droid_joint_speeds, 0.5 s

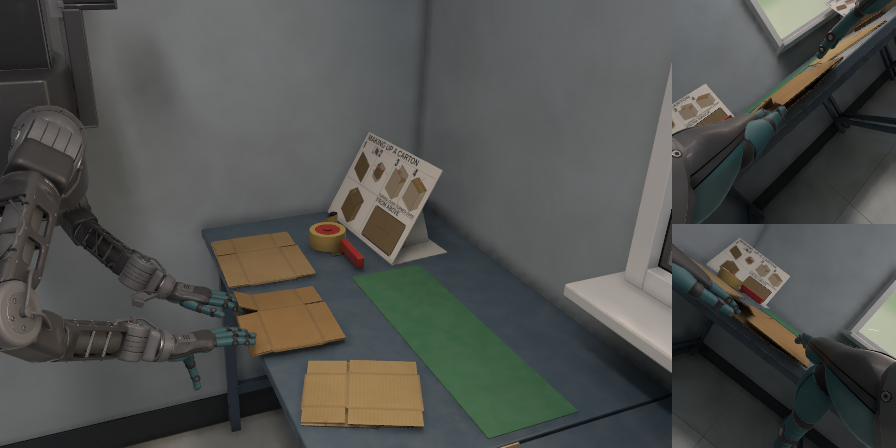R joints -34 60 -35 120 -66 -38 109, 299 -256 785, 40 7 -91, 90 16 41, 96, tips -1 -5 122, 27 143 96, 5 154 102, -17 145 97. L joints -11 16 -59 101 -53 -48 69, 316 -49 755, 32 -10 -94, -91 26 -33, 31, tips 56 -104 75, 27 -144 95, 4 -155 100, -18 -146 96. Torso joints 427. Base. Camera 178 -1431 1652, 29 86 -41, 95 -32 1

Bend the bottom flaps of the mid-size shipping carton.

[-0.07, 0.12, -0.03, -0.15, -0.54, 0.12, 0.51, 0.00, 0.000, 0.000, 0.000, 0.000, 0.000, 0.000, 0.000, 0.000, 0.000, 0.000, 0.000, 0.000, 0.00, 0.00, 0.00, -0.01, 0.00, 0.00, 0.01, 0.82, 0.000, 0.000, 0.000, 0.000, -0.006, -0.003, 0.002, 0.005, 0.003, 0.001, 0.003, 0.002, 0.002, 0.000, 0.000, 0.000]
